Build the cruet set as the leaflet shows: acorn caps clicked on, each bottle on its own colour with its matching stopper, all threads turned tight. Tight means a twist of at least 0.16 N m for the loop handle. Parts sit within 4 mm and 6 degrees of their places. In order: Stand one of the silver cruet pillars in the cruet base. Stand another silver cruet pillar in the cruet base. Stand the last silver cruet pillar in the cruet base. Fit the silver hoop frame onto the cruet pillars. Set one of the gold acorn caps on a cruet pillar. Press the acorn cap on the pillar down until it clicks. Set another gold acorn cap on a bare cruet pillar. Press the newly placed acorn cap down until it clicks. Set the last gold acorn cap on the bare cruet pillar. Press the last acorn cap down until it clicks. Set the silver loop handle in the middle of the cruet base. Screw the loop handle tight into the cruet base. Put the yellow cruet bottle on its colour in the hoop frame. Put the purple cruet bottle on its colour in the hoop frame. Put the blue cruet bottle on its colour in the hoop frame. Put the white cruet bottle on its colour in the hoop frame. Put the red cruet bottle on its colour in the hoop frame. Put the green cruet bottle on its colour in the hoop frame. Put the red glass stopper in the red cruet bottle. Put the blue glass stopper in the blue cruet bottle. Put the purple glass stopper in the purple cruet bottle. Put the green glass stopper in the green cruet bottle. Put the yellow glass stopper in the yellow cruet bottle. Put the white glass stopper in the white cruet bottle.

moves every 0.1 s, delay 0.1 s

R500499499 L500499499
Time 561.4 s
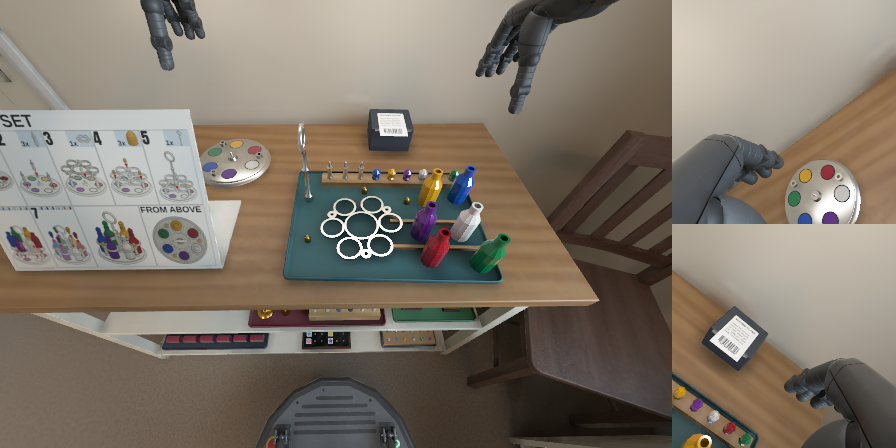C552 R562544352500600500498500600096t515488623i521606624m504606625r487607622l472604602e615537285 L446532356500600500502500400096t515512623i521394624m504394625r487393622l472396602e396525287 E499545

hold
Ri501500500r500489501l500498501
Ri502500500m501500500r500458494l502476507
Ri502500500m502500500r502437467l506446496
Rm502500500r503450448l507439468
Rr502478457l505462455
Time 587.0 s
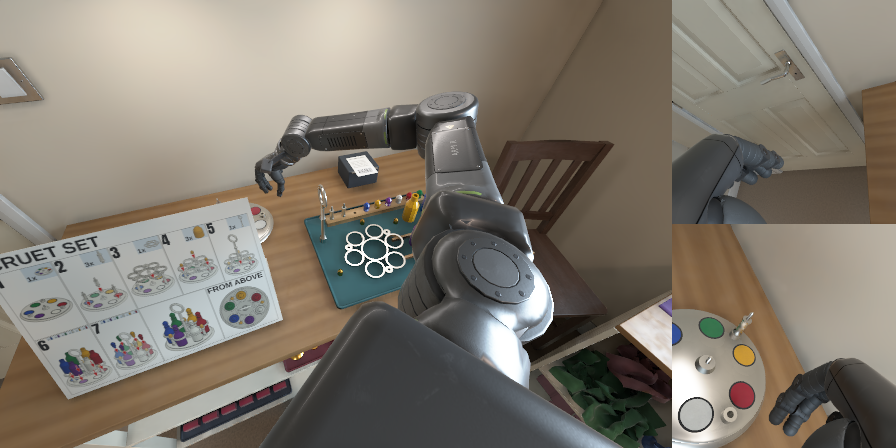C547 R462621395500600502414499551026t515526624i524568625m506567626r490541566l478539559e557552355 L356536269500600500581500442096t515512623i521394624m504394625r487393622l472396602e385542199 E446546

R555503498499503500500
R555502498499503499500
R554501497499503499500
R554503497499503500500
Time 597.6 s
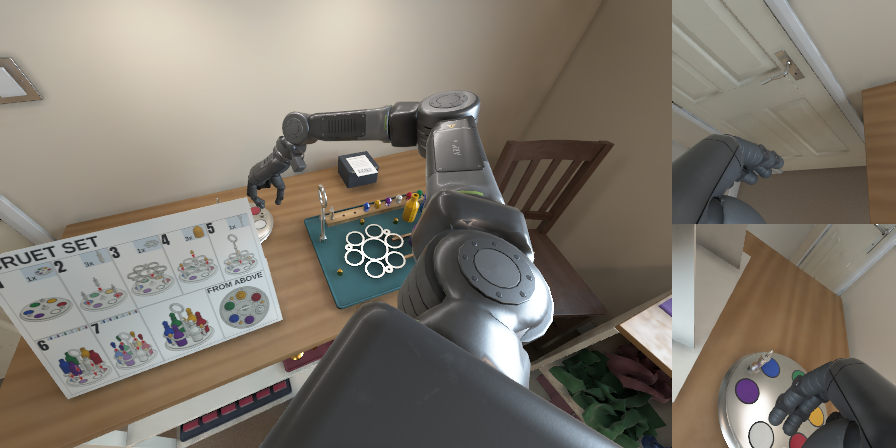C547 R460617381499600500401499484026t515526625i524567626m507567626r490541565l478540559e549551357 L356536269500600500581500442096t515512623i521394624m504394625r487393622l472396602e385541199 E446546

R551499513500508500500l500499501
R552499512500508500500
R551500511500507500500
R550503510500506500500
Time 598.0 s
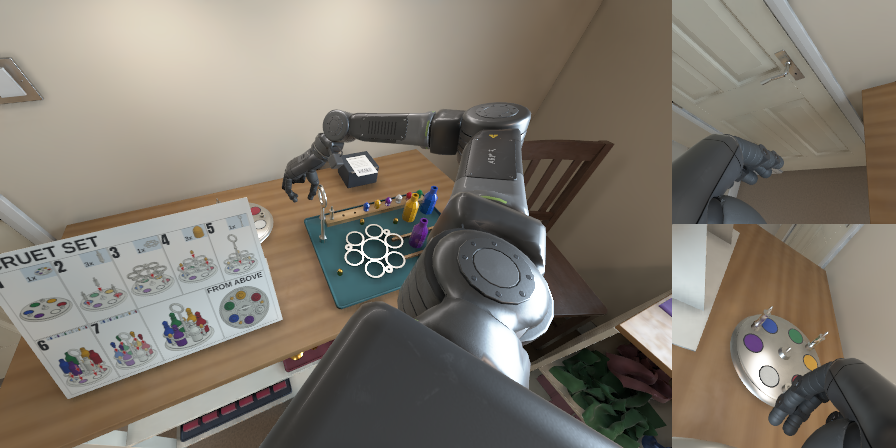C547 R484618388499600500400499497026t515526625i524567626m507567626r490540566l478539560e570552349 L356536269500600500581500442096t515512623i521394624m504394625r487393622l472396602e385542199 E446546

R547509509500504499500
R535518507500502499500
R520523504
R508516501
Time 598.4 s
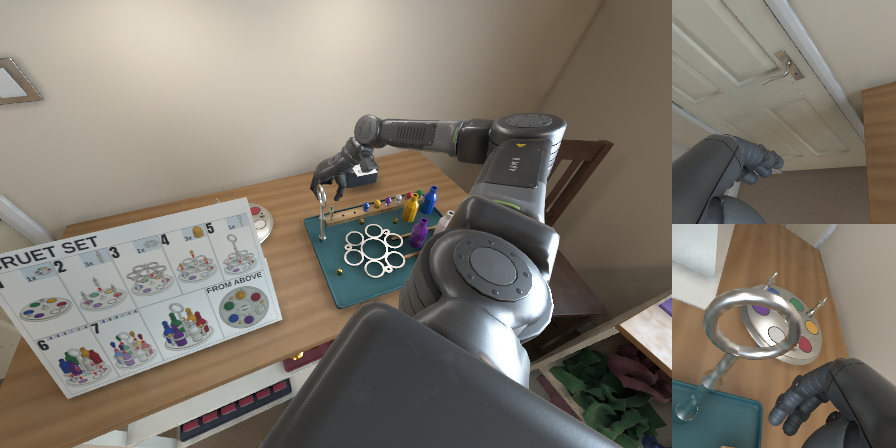C547 R499625391500600500400500501026t515526625i524567626m507567626r490540566l478539560e577553344 L356536269500600500581500442096t515512623i521394624m504394625r487393622l472396602e385542199 E446546

hold
R500499499
hold
R500500499
R500510499
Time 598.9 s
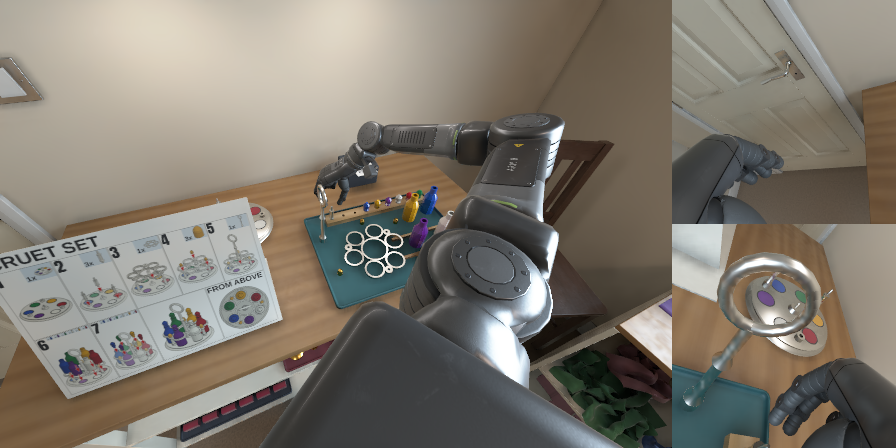C547 R500626392500600500400500501026t515526625i524567626m507567626r490540566l478539560e577553344 L356536269500600500581500442096t515512623i521394624m504394625r487393622l472396602e385542199 E446546

R500520498
R500525499500501500500
R500523499
R500514499
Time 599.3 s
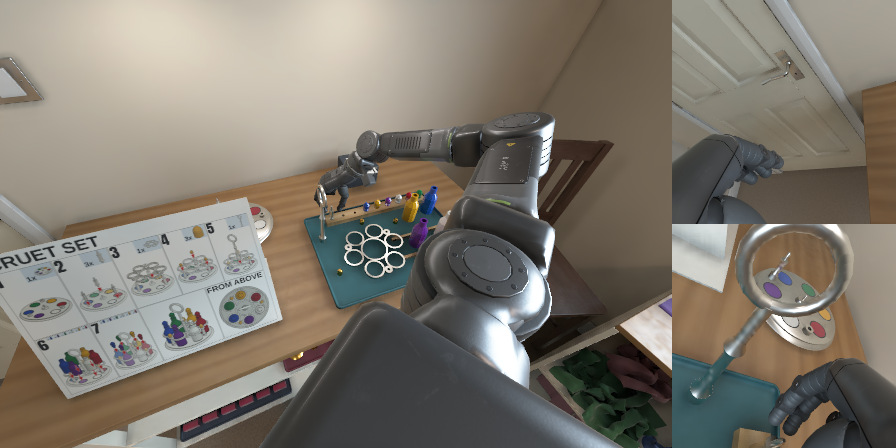C547 R500635392500600500400500502026t515526625i524567626m507567626r490540566l478539560e574554347 L356536269500600500581500442096t515512623i521394624m504394625r487393622l472396602e385542199 E446546

hold
hold
hold
hold
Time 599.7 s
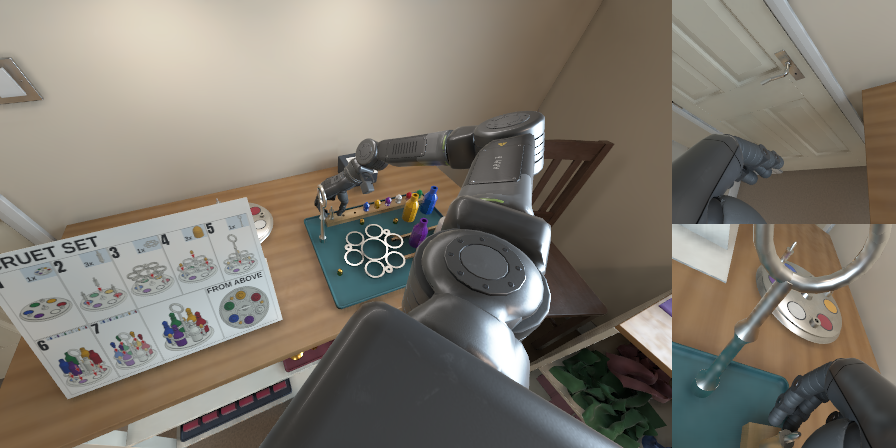C547 R500638392500600500400500502026t515526625i524567626m507567626r490540566l478539560e573554347 L356536269500600500581500442096t515512623i521394624m504394625r487393622l472396602e385542199 E446546

hold
R499498498
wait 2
R500498499
hold
Rt500504500i500496500m500496500
Rt500506500i500494500m500494500
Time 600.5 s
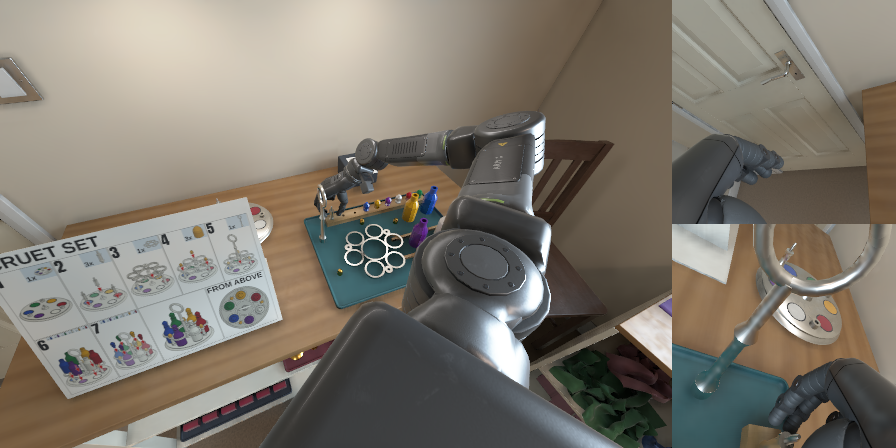C547 R499637391500600500400500502026t515526625i524567626m507567626r490540566l478539560e574554347 L356536269500600500581500442096t515512623i521394624m504394625r487393622l472396602e385542199 E446546

Rt500506500i500494500m500494500
Rt500505500i500493500m500494500
Rt500505500i500494500m500494500
Rt500505500i500493500m500494500
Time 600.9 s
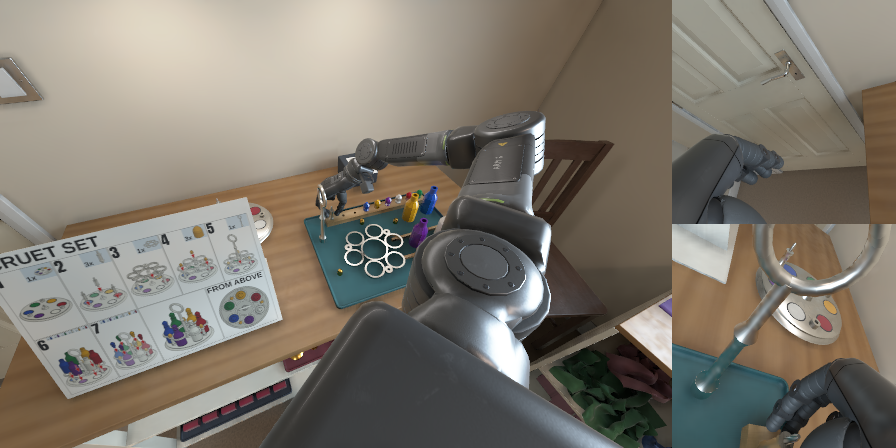C547 R499637391500600500400500502011t515533625i524559626m507559626r490540566l478539560e574554347 L356536269500600500581500442096t515512623i521394624m504394625r487393622l472396602e385542199 E446546

Rt500505499i500493499m500493499
Rt500503499i499498499m499497499
Rt500507497i499498498m499497497r500500499l501500499
Rt501511496i499498498m499495496r500500497l501501497
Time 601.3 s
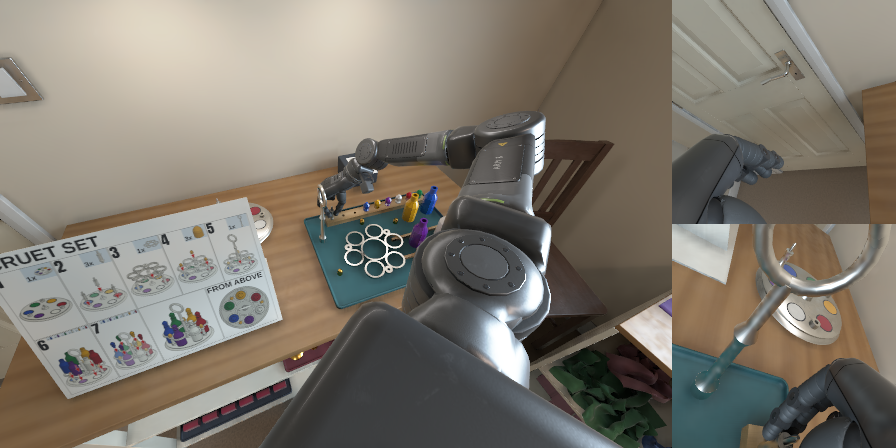C547 R499637391500600500400500502005t515535625i524553625m506556626r490540566l478539560e574554347 L356536269500600500581500442096t515512623i521394624m504394625r487393622l472396602e385542199 E446546

Rt500508497i499498499m500496497
R500496499t500507498m500495498r500500497l501501497
R500494499r500500497l501500498
R500491499i500497499l500500498
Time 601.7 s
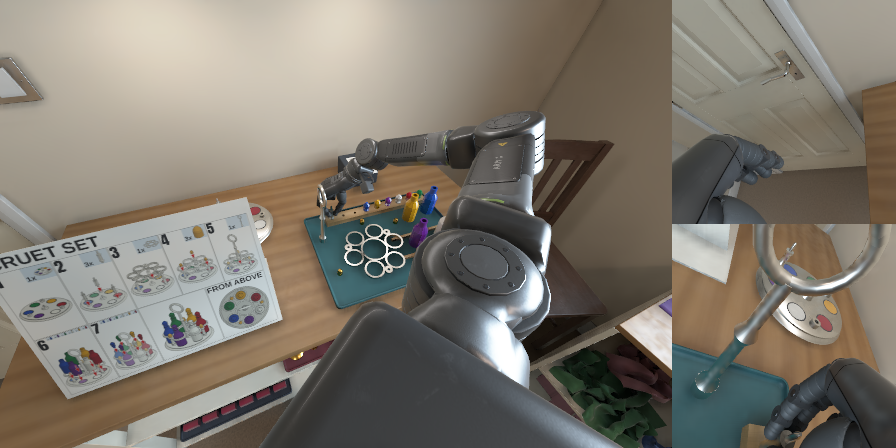C547 R499637391500600500400500502004t515537624i523554625m506557625r490540562l479540556e574554347 L356536269500600500581500442096t515512623i521394624m504394625r487393622l472396602e385542199 E446546

R498488499r500500497l500500498
R488482500500501500500
R475478500500504500500r500501497l500501498
R460482500500508500500
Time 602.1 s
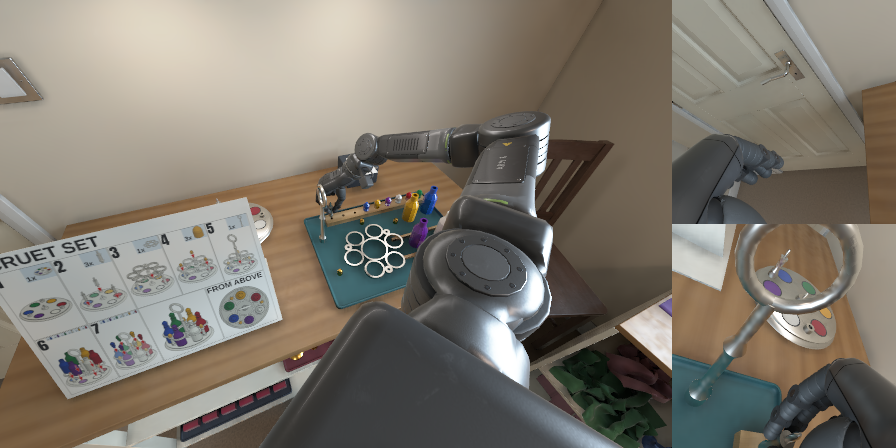C547 R496631392500600500400500503003t515536624i524553625m506557625r490540559l479540554e573554347 L356536269500600500581500442096t515512623i521394624m504394625r487393622l472396602e385542199 E446546

R451488501500512500500
R446491502500515500500t499507498i499498500r500501499l500501499e468495517
R445491502501517500500e464492517
R445491502501517500500t499508497i499497499m500494497r500501499l500501499e459492516
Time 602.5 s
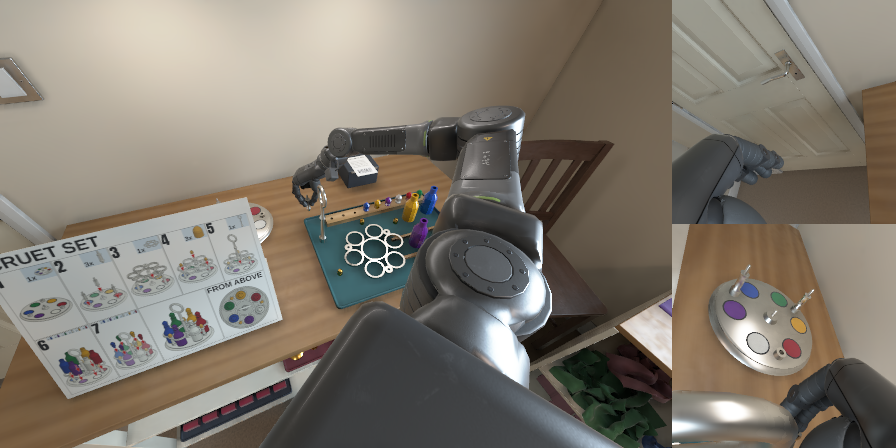C547 R476627393500600499402501521004t515536624i524553625m506557626r490542557l478541552e560552354 L356536269500600500581500442096t515512623i521394624m504394625r487393622l472396602e385542199 E446546

R447493501500516500500t500509497m500493497r500501499e457492514
R447493501500514501500t500510497
R449497501501511501500
R462509500
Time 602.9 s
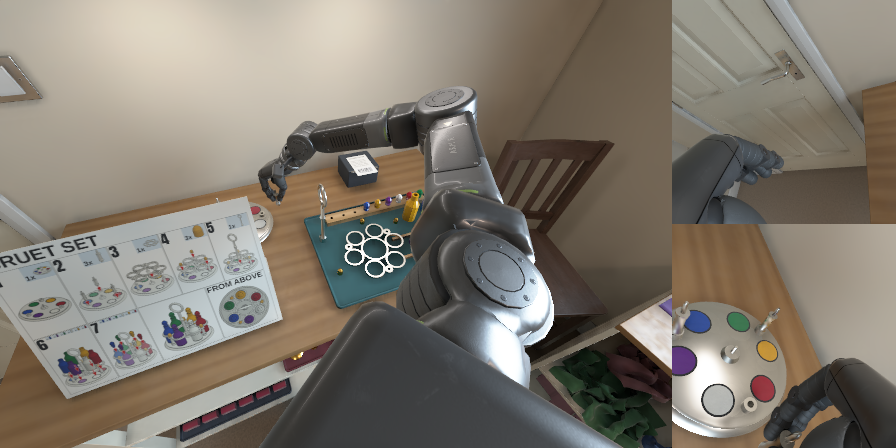C547 R453624393500600500409500541003t515537624i523553625m507557626r490543556l478542551e541549358 L356535269500600500581500442096t515512623i521394624m504394625r487393622l472396602e385541199 E446546

R477520499500502500500
R491516499
hold
Rt500508498
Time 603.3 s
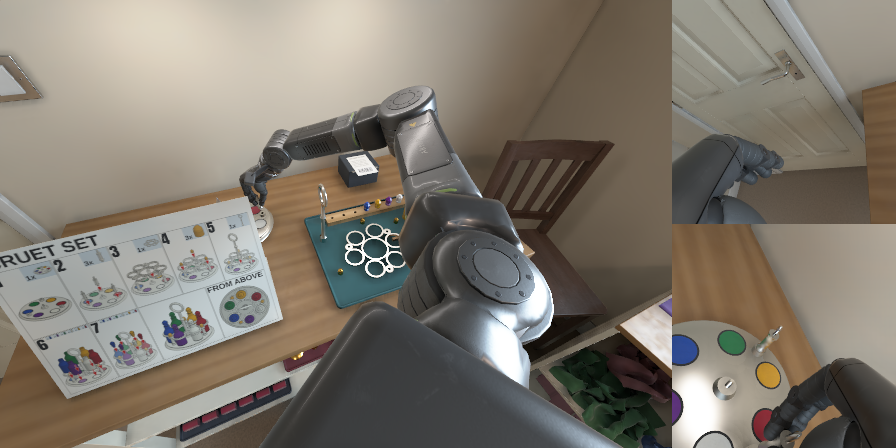C547 R444630394500600499410500544003t515537624i523553625m507557626r490543556l478542551e534551359 L356535269500600500581500442096t515512623i521394624m504394625r487393622l472396602e386541199 E446546

Rt500506498i500499499m499494497
R501499499
Ri500499500
R500500499
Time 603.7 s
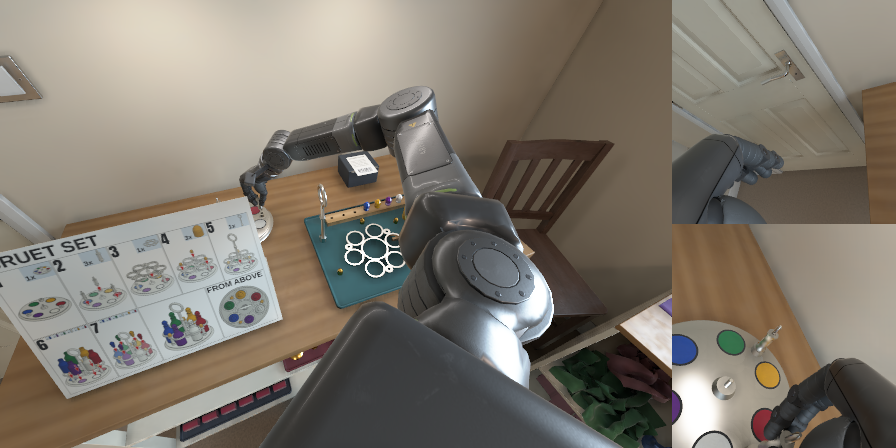C547 R444630394500600500410500544003t515536624i524553625m506556625r490543556l478542551e534551359 L356535269500600500581500442096t515512623i521394624m504394625r487393622l472396602e385541199 E446546

R500502499
R500504498
R500504498
R500504499
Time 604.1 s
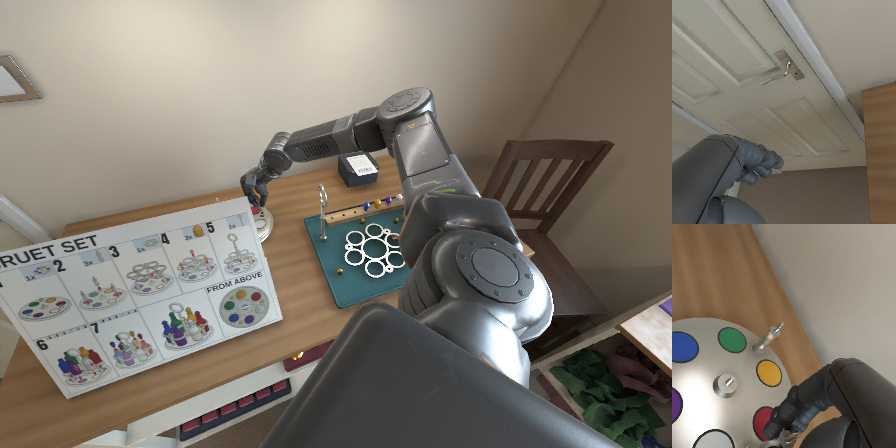C547 R444632394500600500410500544003t515536624i524553625m506556625r490543556l478542551e534551359 L356535269500600500581500442096t515512623i521394624m504394625r487393622l472396602e385541199 E446546

R500504500
R499503501
R500503500
R501504498
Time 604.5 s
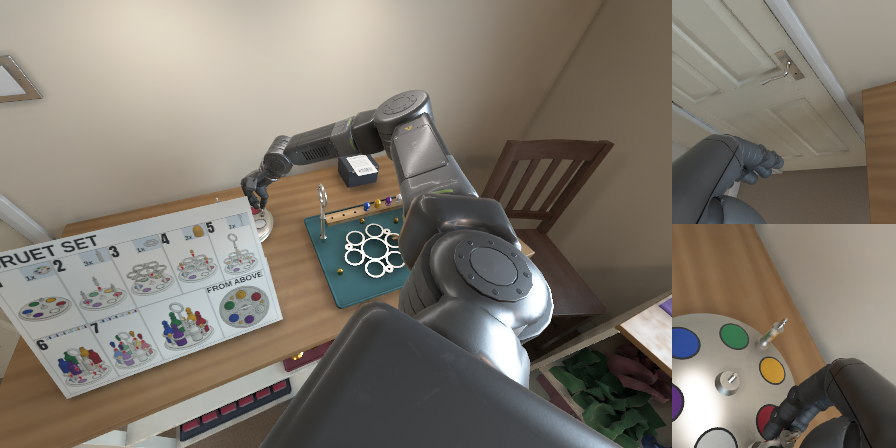C547 R444634394500600500410500544003t515537624i524553625m506556625r490543556l478542551e532553359 L356535269500600500581500442096t515512623i521394624m504394625r487393622l472396602e385541199 E446546

R501503498
R501503498
hold
hold
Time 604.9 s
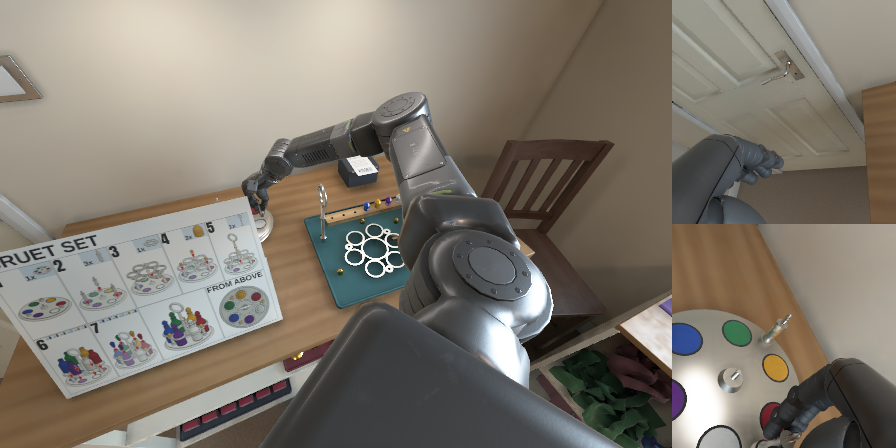C547 R444636394500600500410500544003t515536624i524553625m506556625r490543556l478542551e532553359 L356535269500600500581500442096t515512623i521394624m504394625r487393622l472396602e385541199 E446546

R500498499
hold
Rt498507498m500495498
hold
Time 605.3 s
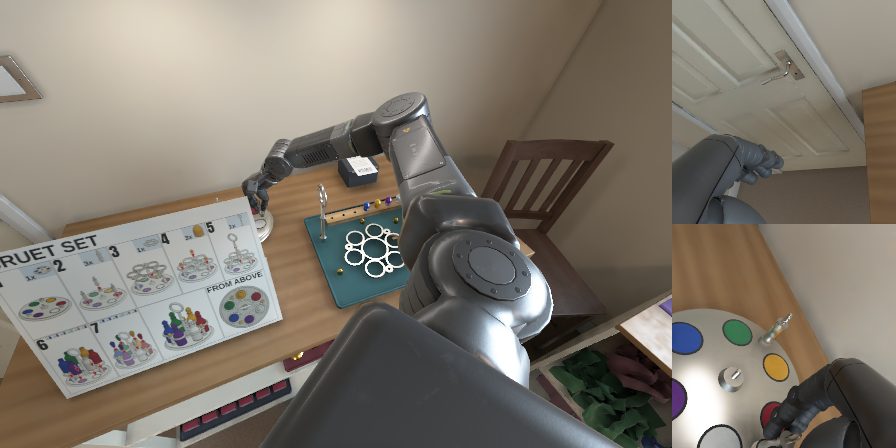C547 R444636394500600500410500544003t515536624i524553625m506556625r490543556l478542551e532553359 L356535269500600500581500442096t515512623i521394624m504394625r487393622l472396602e385541199 E446546

hold
hold
R500499499500499500500t500504499m500497499
R500499499500498500500t500501500i500499500m500499500
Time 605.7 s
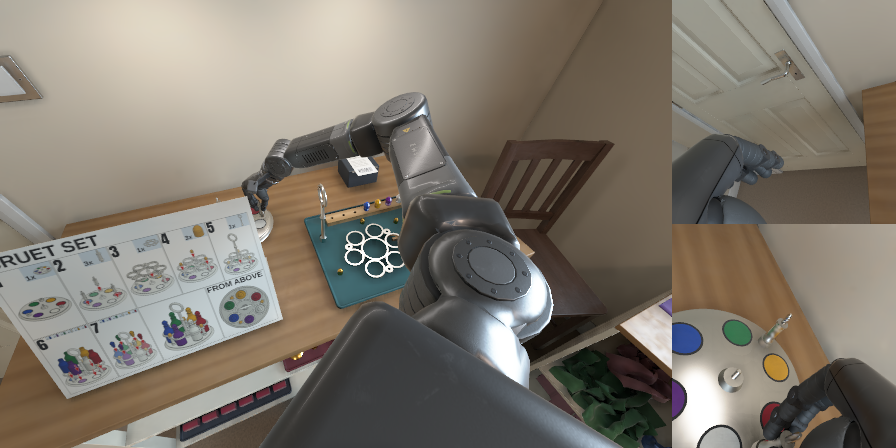C547 R444636394500600500410500544003t514536624i524553625m506556625r490543556l478542551e532553359 L356535269500600500581500442096t515512623i521394624m504394625r487393622l472396602e385541199 E446546

R500499499500498500500t500499500i500501500m500501500
R501498499t500499500i500502500m500502500
R501497499500499500500t500498500i500503500m500503500
R501494499t500497500i500504500m500503500
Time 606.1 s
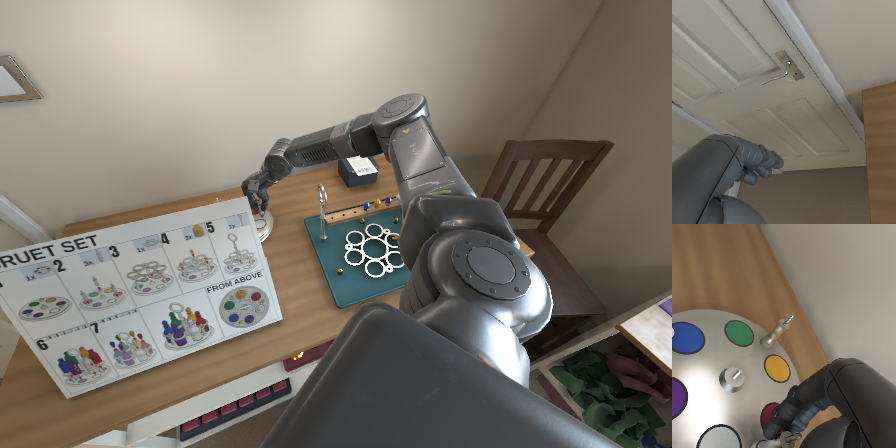C547 R444636394500600499409500542007t515535624i524555625m506558626r490543556l478542551e532554359 L356535269500600500581500442096t515512623i521394624m504394625r487393622l472396602e385541199 E446546

R502482501t500492500i500511500m500508500r500498502l500499501
R504469507t500487500i500515500m500512500r500499504l501497503
R509468520501501500500t500484500i500518500m500516499r500499503l500499503
R516476533t500482500i500518500m500517499r500499506l501499505
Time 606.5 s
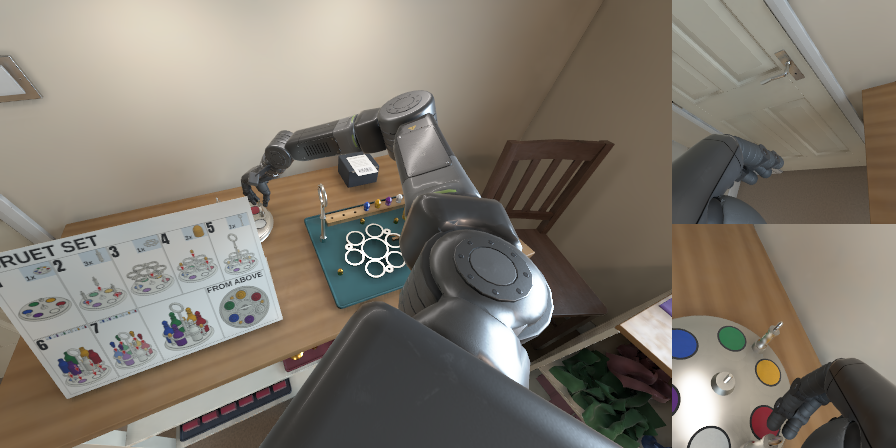C547 R445627397500600500409500542029t515524624i524568625m506569626r490541559l478540553e536551359 L356535269500600500581500442096t515512623i521394624m504394625r487393622l472396602e385541199 E446546

R521487541501501500500t500482500i500518500m500517500r500499505
R526496539501502500500t500482500i500517500m500517500r500500504l501499504
R537502524t500482500i500517500m500517500r500500502e517502498
R546502507501502499500t501483499i500516500m500517500r500500502
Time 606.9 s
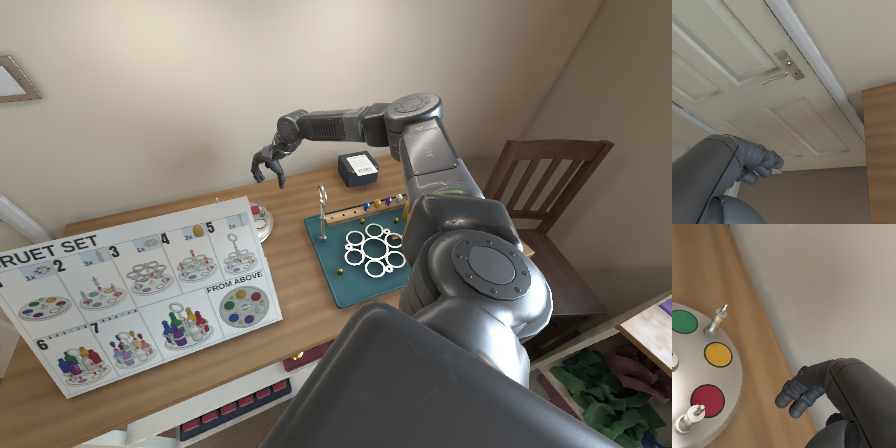C547 R455624413500600501410500544074t515502625i524591626m506591625r490540565l479539558e539553358 L356535269500600500581500442096t515512623i521394624m504394625r487393622l472396602e385541199 E446546

R548501488502503499500i500511499m500513500l500500501
R547501476i500506499m500507500
R543501469501502500500
R541502467501503500500
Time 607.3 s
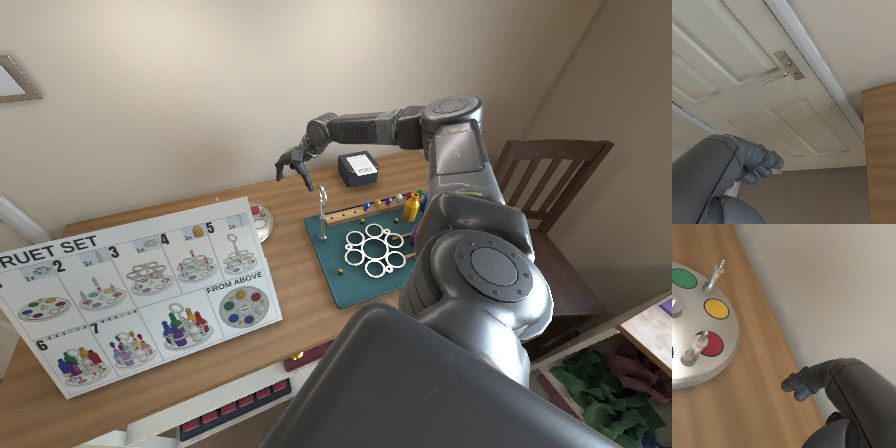C547 R475625408501600503412500547096t516489623i524606624m506606625r490540566l479539559e560552354 L356535269500600500581500442096t515512623i521394624m504394625r487393622l472396602e385541199 E446546

R540502466501503500500
R540502466500503499500
R540502465500502499500
R540501465501502499500t499500500e540505468
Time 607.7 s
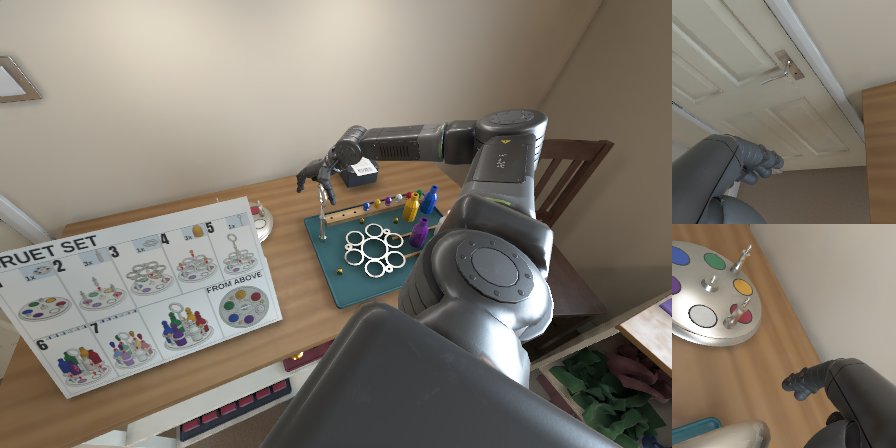C547 R492626394502600504414499551096t516488623i524606624m506606626r490540566l479539560e579554343 L356535269500600500581499442096t515512623i521394624m504394625r487393622l472396602e385541199 E446546

R540501466501502499500e540506465
R540502466500503500500e538506462
R540501466500502500500e535504459
R539502465500502499500e531501457
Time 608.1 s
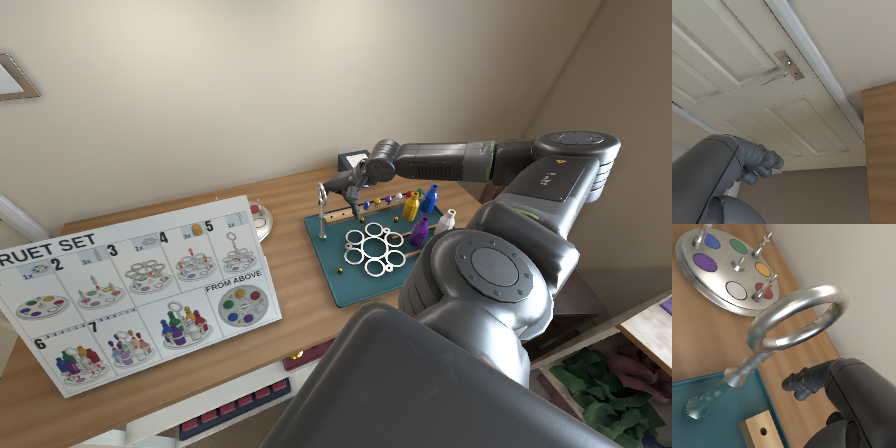C547 R509627380502600505416499554096t515488623i524606624m506606626r490540566l479539560e596555327 L356534269500600500581500442096t515512623i521394624m504394625r487393622l472396602e385541199 E446546

R540503465500502499500e529497454
R538504468e525496454
R532506473500501500500
R523509479
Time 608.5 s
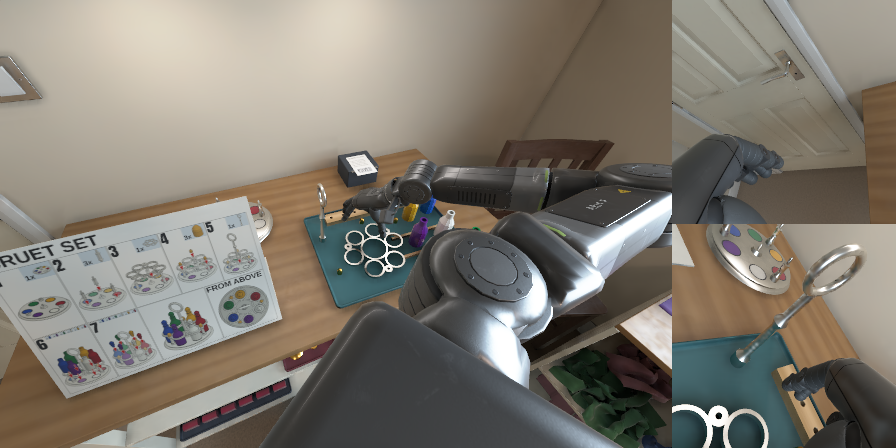C547 R524628368503600506417499556096t515488623i524606624m506606626r490540566l479539560e604555312 L356535269500600500581500442096t515512623i521394624m504394625r487393622l472396602e385541199 E446546

R512506489
hold
hold
hold
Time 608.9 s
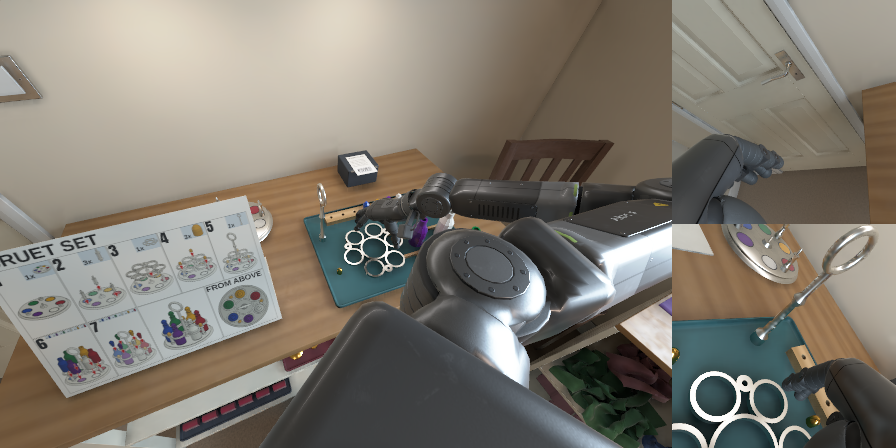C547 R531631363503600506417499556096t515488623i524606624m506606626r490540566l479539560e607553305 L356535269500600500581500442096t515512623i521394624m504394625r487393622l472396602e385541200 E446546

hold
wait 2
R499500500
hold
hold
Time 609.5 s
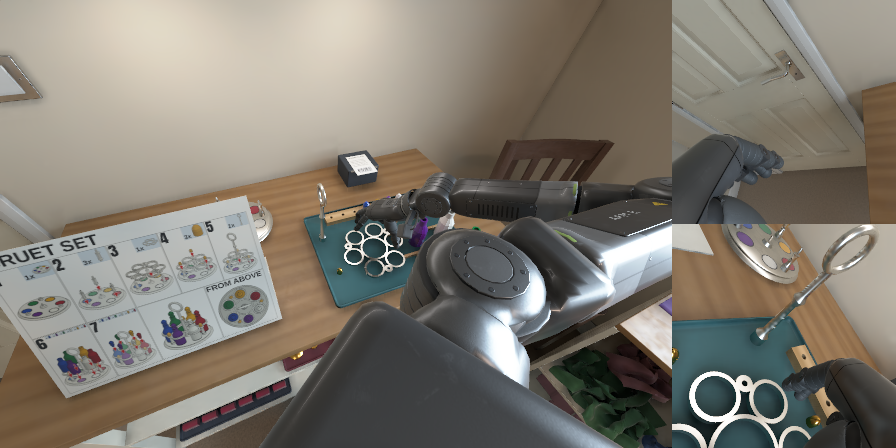C547 R531631363503600506417499556096t515488623i524606624m506606626r490540566l479539560e607553305 L356535269500600500581500442096t515512623i521394624m504394625r487393622l472396602e385541200 E446546

hold
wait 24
R499508499
R498517499
R498521500
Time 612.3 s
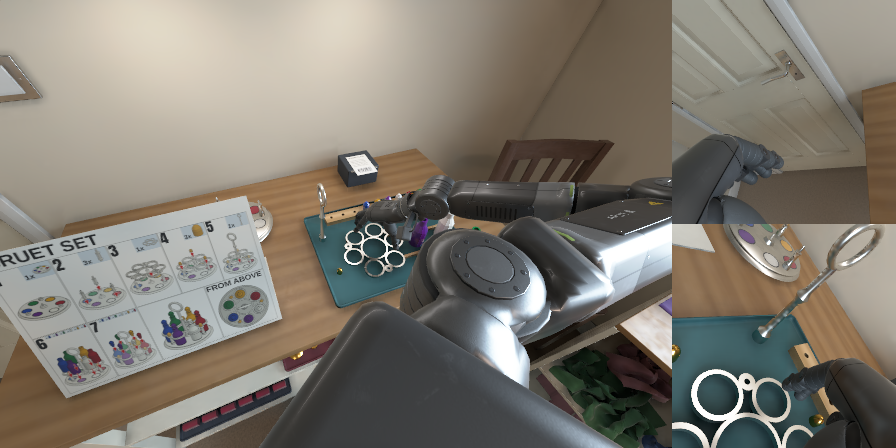C547 R530635363503600506417499556096t515488623i524606624m506606626r490540566l479539560e607554307 L356535269500600500581500442096t515512623i521394624m504394625r487393622l472396602e385541200 E446546

R499520500e497513505
R500519500
R500515500
R499509499
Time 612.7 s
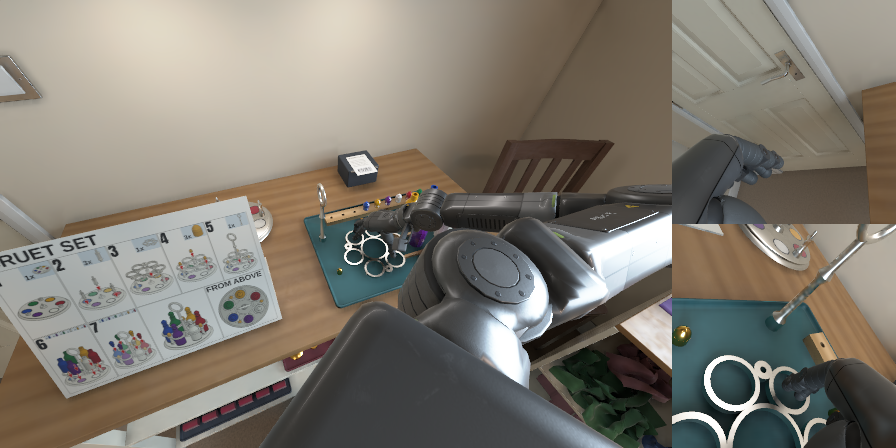C547 R530643363503600506417499556096t515488623i524606624m506606626r490540566l479539560e606558309 L356535269500600500581500442096t515512623i521394624m504394625r487393622l472396602e385541200 E446546

hold
hold
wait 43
Rt500510502i500495501m500495500
Rt500516502i500490501m500489500
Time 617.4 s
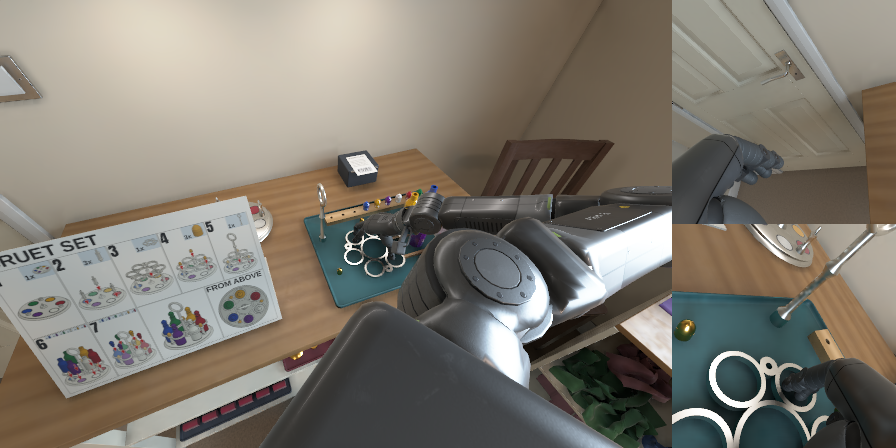C547 R530644363503600506417499556096t515488623i524605624m506606626r490540566l479539560e606559309 L356535269500600500581500442096t515512623i521394624m504394625r487393622l472396602e385541200 E446546

Ri500488501m500489500
Rt500499500i500490500m500489500
Rt501518501i499493501m500493500r500500499l500500499
Rt502543497i499484502m499484499r500500497l500500497
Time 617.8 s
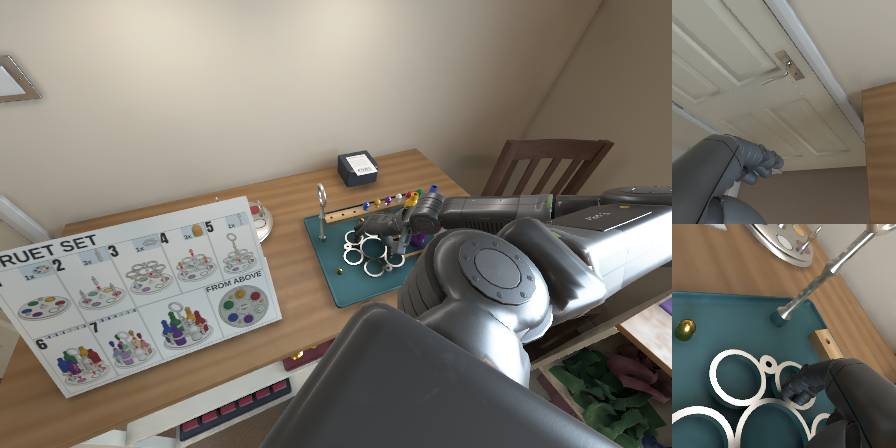C547 R530644363503600506417499556085t515496624i524596625m507597625r490540566l479539560e606559309 L356535269500600500581500442096t515512623i521394624m504394625r487393622l472396602e385541200 E446546

Rt504565487i498475501m499476497l501500497
Rt504560488i498472501m499474497r500500497
R499498500t505559486i499468499m499470496r500500497l501501498
R499497500r500500497l501501498
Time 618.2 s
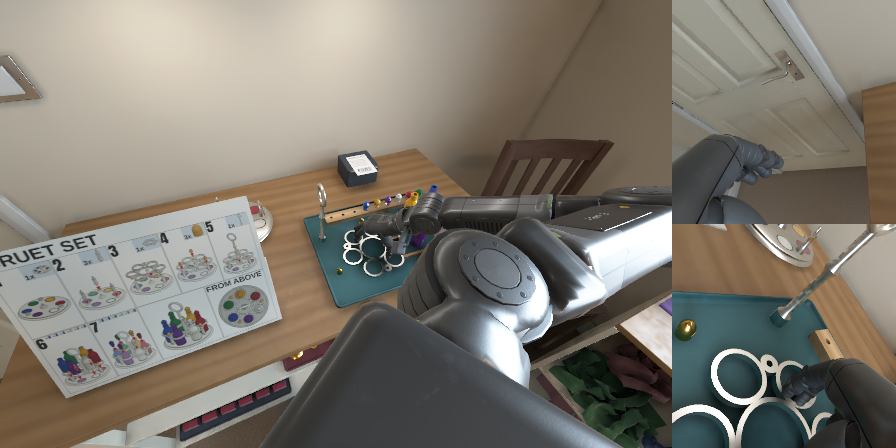C547 R530644363503600506417499556080t515501625i523597626m507597625r490540563l479539556e606559309 L356535269500600500581500442096t515512623i521394624m504394625r487393622l472396602e385541200 E446546

R499494500r500500497l500500498
R499490499r500500497l500500498
R500485499
R500475499r500501497l500501498
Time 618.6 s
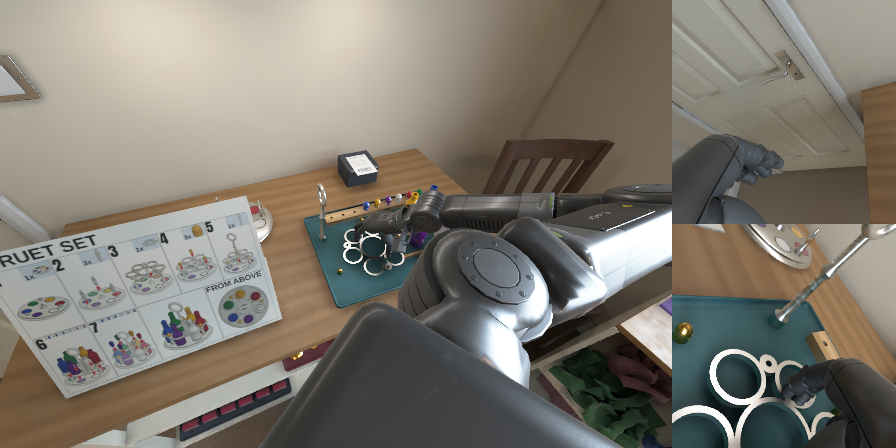C547 R530642363503600506417499556081t515501625i523596626m507597625r490540559l479540554e606557308 L356535269500600500581500442096t515512623i521394624m504394625r487393622l472396602e385541199 E446546

R499465500e504487491
R498456503500501500500e503488491
R496455512500502500500r499501499l500501499e500489499
R491463528499504500500e494495516
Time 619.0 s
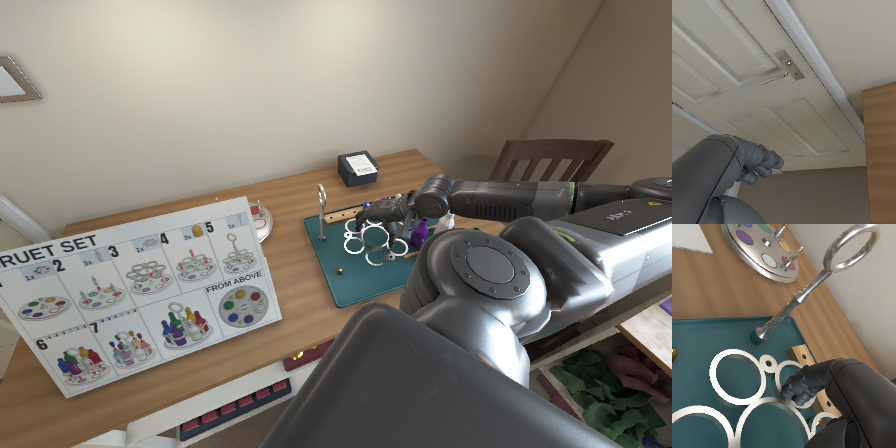C547 R530627365503600506418499557081t515501625i523596626m507597625r490541557l479541552e607552305 L356535269500600500581500442096t515512623i521394624m504394625r487393622l472396602e385541199 E446546

R487476541499505500500e488501530
R485487550500506501500r500502499e483504537
R484496551500506501500e479504539
R480498550500507501500e475504541
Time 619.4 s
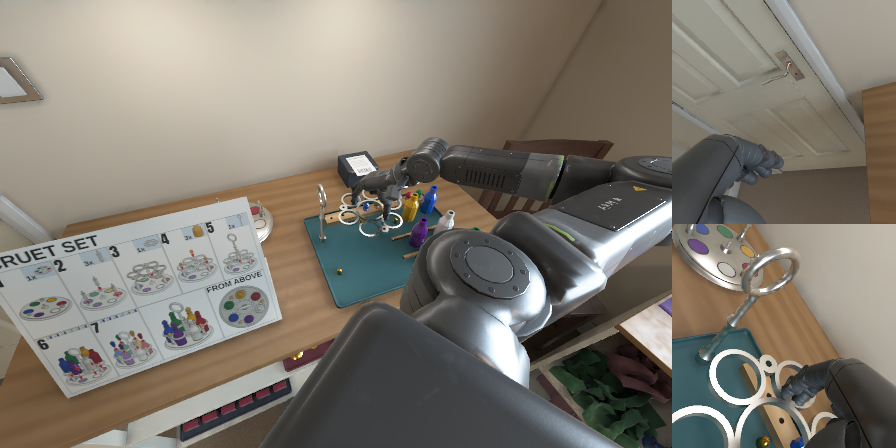C547 R525619382502600504422499563081t515501625i523596626m507597625r490543556l478542551e600553320 L356535269500600500581500442096t515512623i521394624m504394625r487393622l472396602e385541199 E446546

R474497546500508501500e471503541
R469497543501508500500
R464499537501508500500
R458497533501509501500
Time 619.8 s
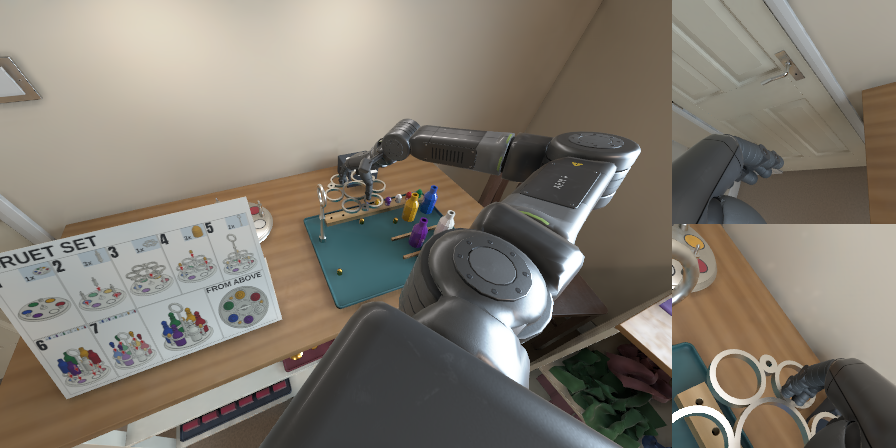C547 R514619401502600503430499571081t515501625i523596626m507597625r490543556l478542551e587553336 L356535269500600500581500442096t515512623i521394624m504394625r487393622l472396602e385541199 E446546

R454498525500509501500
R450498515500508501500
R448498506501508501500
R447498497501508500500
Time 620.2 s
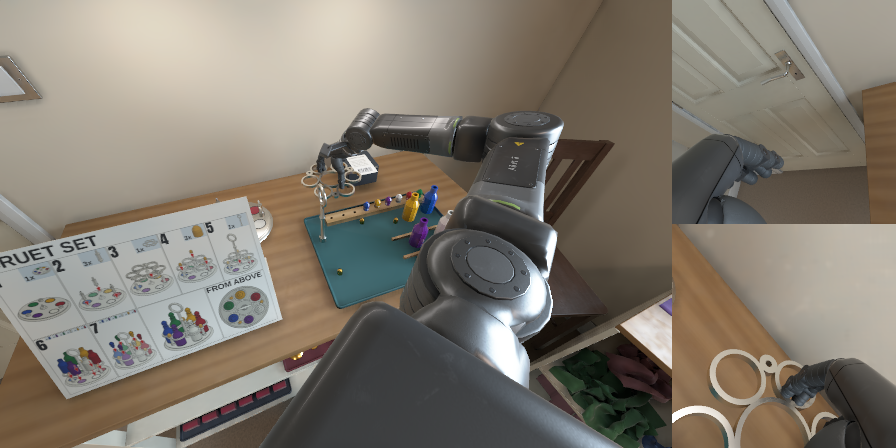C547 R496619410501600502438499578081t515501625i523596626m507597625r490543556l478542551e574553346 L356535269500600500581500442096t515512623i521394624m504394625r487393622l472396602e385541199 E446546

R447498490500508501500
R449498485500507501500e462497516
R450498482500507501500
R450497479500506501500
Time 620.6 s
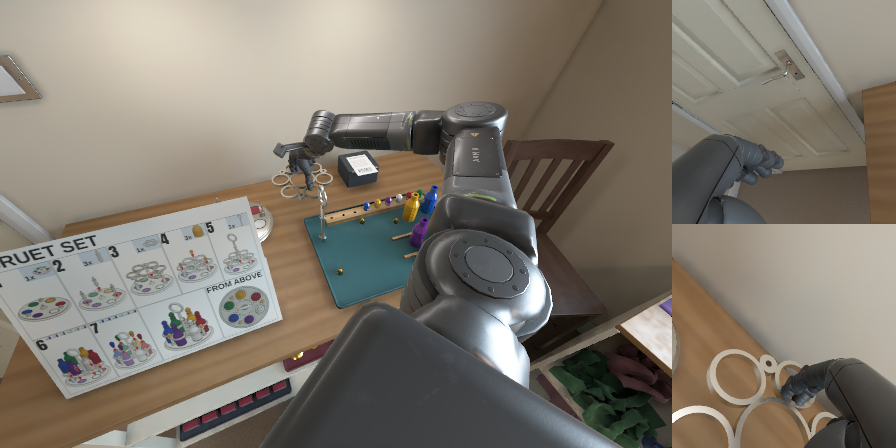C547 R472619407500600502448499585081t515501625i523596626m507597625r490543556l478542551e553552356 L356535269500600500581500442096t515512623i521394624m504394625r487393622l472396602e385541199 E446546

R451498477500505501500
R452498476500504500500
R452498476500503500500
R452498475e454500503
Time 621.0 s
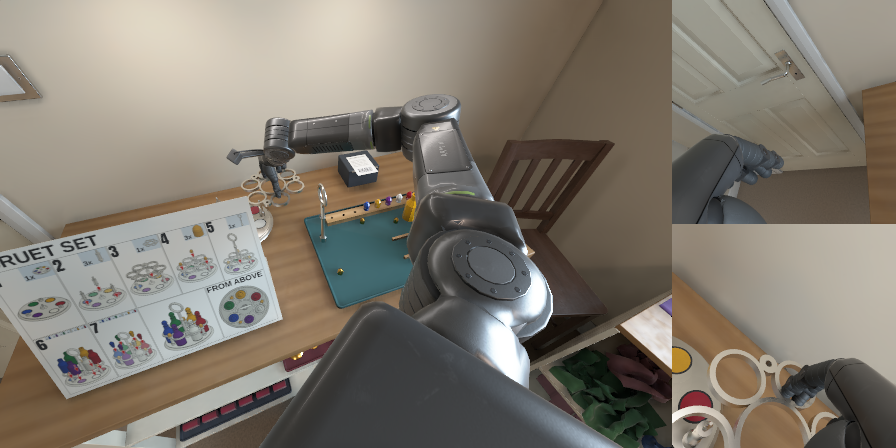C547 R453619399500600502454498589081t515501625i523596626m507597625r490543556l478542551e541553358 L356535269500600500581500442096t515512623i521394624m504394625r487393622l472396602e385541199 E446546

R454499476i499469499m497470495e457499500
R457502477e457502498
R465508482e465505496
R479514488
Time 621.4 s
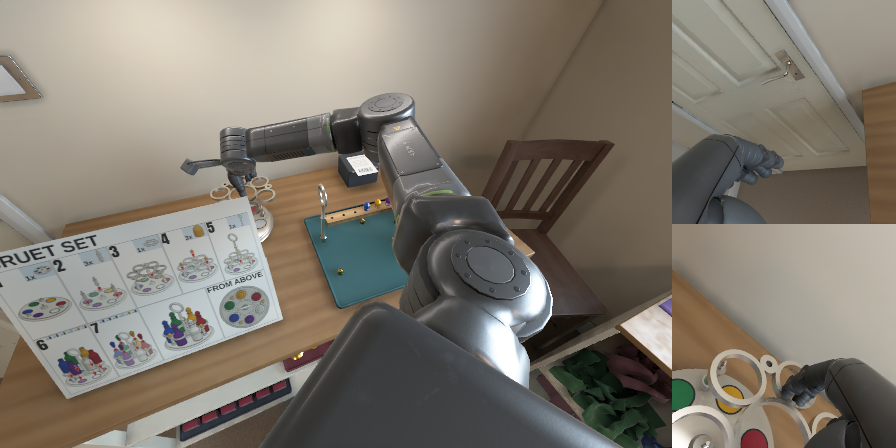C547 R432620388500600501455499589081t515501625i523597625m506597625r490543556l478542551e519554358 L356535269500600500581500442096t515512623i521394624m504394625r487393622l472396602e386541199 E446546

R490512494
R498507497
hold
hold
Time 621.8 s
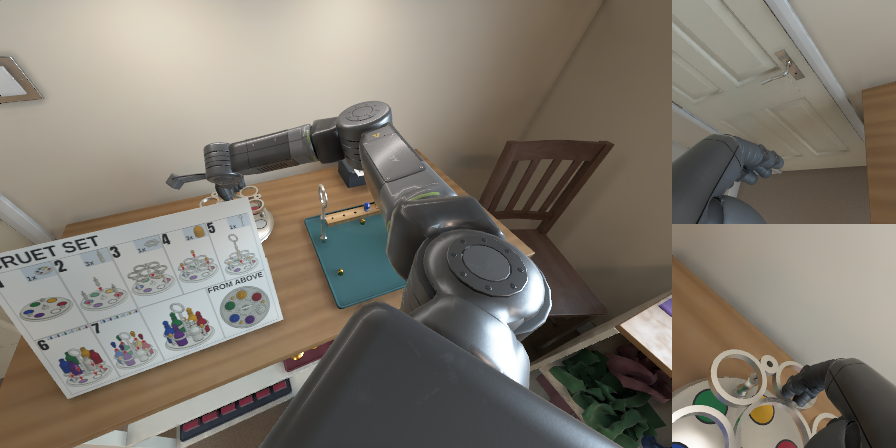C547 R427626386500600501455499589081t515501625i523597625m506597625r490543556l478542551e516556358 L356536269500600500581500442096t515512623i521394624m504394625r487393622l472396602e386541199 E446546

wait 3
R501497499
Rt503558486i500468500m498470496
hold
hold
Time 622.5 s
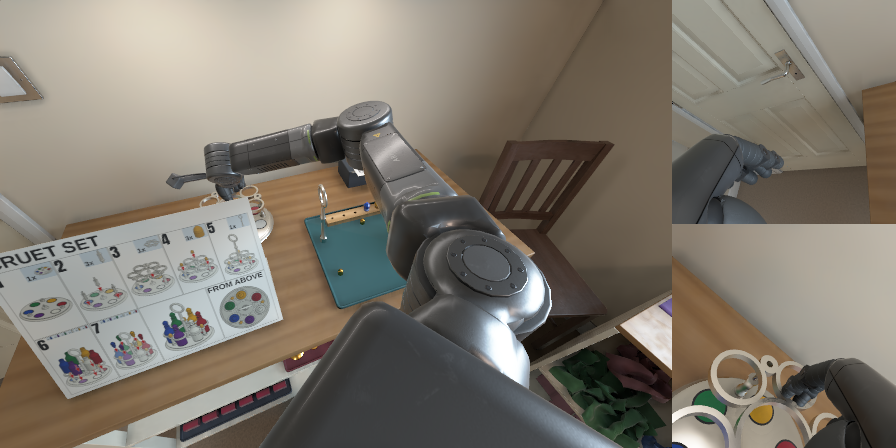C547 R428625386500600502455498589081t514501625i523597626m506597625r490543556l478542551e516556358 L356536269500600500581500442096t515512623i521394624m504394625r487393622l472396602e386541199 E446546

R501499498
R501501497500501501500
R502502497
R501502497499500501500
